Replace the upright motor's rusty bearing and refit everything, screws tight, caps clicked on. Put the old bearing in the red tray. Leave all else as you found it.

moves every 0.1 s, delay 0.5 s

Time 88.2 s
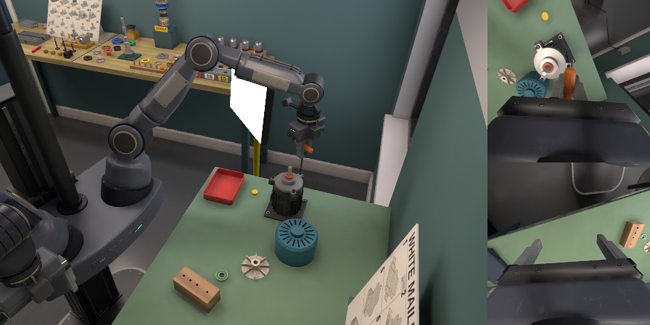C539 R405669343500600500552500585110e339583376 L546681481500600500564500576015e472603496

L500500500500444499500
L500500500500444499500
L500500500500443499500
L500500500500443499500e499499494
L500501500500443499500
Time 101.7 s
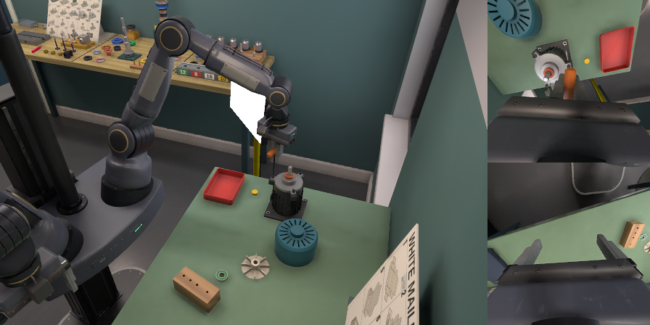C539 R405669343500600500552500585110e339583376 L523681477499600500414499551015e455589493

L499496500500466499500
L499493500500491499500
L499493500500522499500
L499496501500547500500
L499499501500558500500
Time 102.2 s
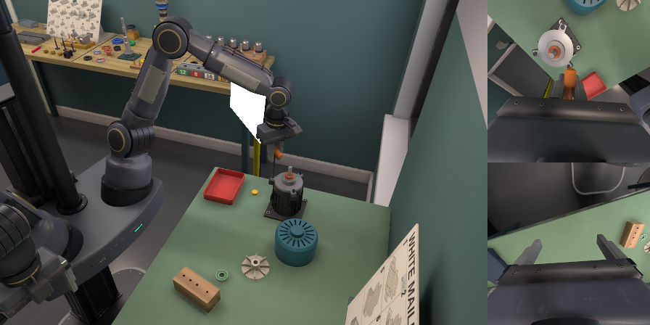C539 R405669343500600500552500585110e339583376 L523681477500600500421500438015e454588487

L499500501500560500500
L499499501500559500500
L499499500500559500500
L499499500500560500500
L499499500500561500500
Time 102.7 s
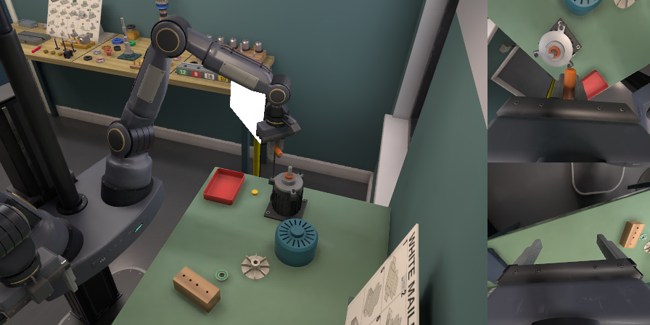C539 R405669343500600500552500585110e339583376 L524679477500600500402500480015e453588489

L499499500500559500500
L499499500500559500500
L499499501500560500500
L499499501500560500500
L499500500500559500500
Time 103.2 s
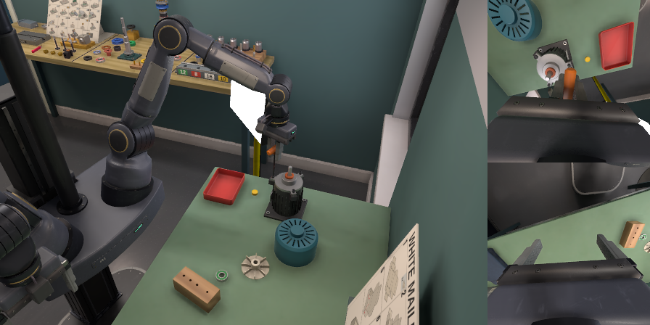C539 R405669343500600500552500585110e339583376 L524679477500600500439500579015e454589494

L499500500500560500500
L499499500500560500500
L499499501500559500500
L499499501500559500500e501503509
L499499500500559500500
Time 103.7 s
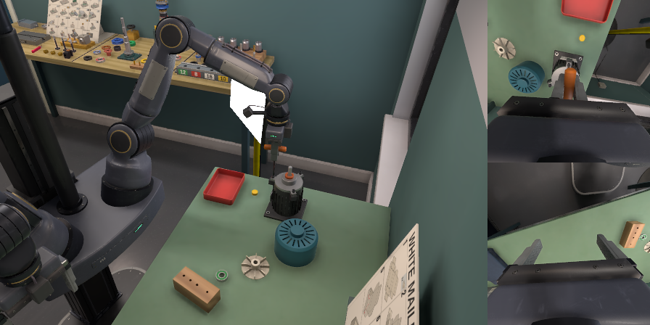C539 R405669343500600500552500585110e339583376 L524679477500600500544500590015e454590497

L499499500500559500500
L499499500500559500500
L499500500500559500500
L499500500499560500500
L499499500499561500500
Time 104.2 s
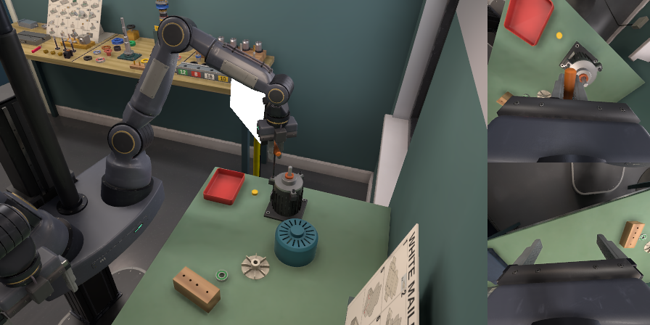C539 R405669343500600500552500585110e339583376 L524679477499600500600501500015e455591501

L499499500500556499500
L499503500500536499500
L499506501500513500500
hold
L499501500
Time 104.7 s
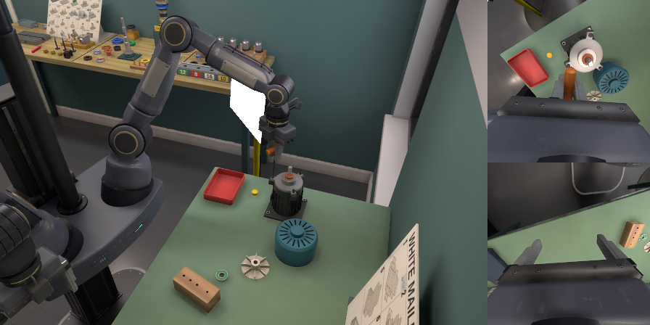C539 R405669343500600500552500585110e339583376 L524679477500600500555500416015e456592503

hold
hold
L499500500500475500500
L499500501500450500500
L499500500500441499500
